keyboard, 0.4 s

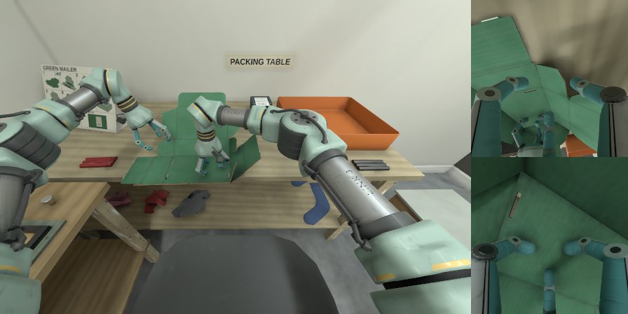R -97 455 436, -1 100 0, -100 -1 -3, 47, tips 0 -32 132, 28 16 132, -27 15 132. L -315 382 523, 31 95 6, -33 5 94, 74, tips 0 45 146, 39 -23 147, -39 -23 146. Base. Head 0 42. Camera 456, 0 67 74, 100 0 0

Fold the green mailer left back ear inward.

R> thumb 0 0 1 index 1 0 0 L> x1
